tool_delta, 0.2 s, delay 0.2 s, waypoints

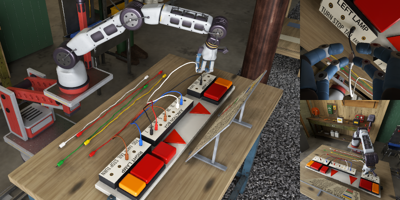R 259 789 1331, -16 95 26, 13 29 -95, 20, tips 18 -18 131, 18 18 131, -18 12 144, -18 -10 144. Base. Camera 1807, 1 60 80, 100 -1 0

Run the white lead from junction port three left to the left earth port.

R511533545486489527501t500500500i500500499m500481491r500518490 B500501500
